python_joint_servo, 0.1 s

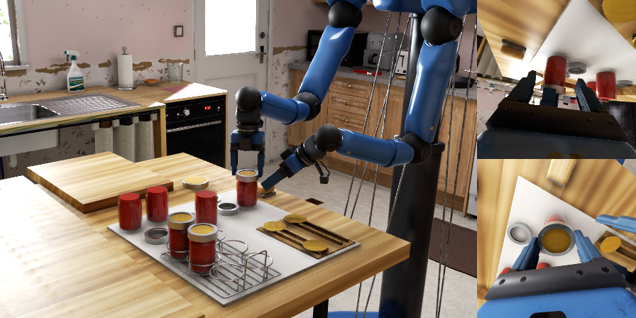R joints -22 33 77 0 -110 -27, 579 -15 119, 0 1 -100, -76 66 1, 69. L joints -5 2 106 35 -77 -49, 531 52 104, 41 -60 -68, 83 57 0, 77. Torso joints 835. Base. Camera 1396 1382 669, -47 -83 -30, -87 49 1
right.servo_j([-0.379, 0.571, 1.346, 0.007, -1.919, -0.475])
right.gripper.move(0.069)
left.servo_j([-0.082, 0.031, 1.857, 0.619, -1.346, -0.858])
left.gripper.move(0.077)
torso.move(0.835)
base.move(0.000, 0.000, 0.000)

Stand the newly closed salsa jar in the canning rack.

right.servo_j([-0.378, 0.568, 1.345, 0.007, -1.911, 0.004])
right.gripper.move(0.061)
left.servo_j([-0.121, 0.059, 1.773, 0.608, -1.278, -0.860])
